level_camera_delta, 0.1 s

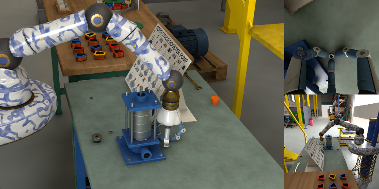R 107 958 1431, -4 100 -1, 79 2 -61, 23, tips 0 -19 133, 17 10 132, -17 9 132. Base. Camera 958, 1 47 88, 100 -2 0

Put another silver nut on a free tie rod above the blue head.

R500500500500500500494t500505500i496498500m504498500 B500500500
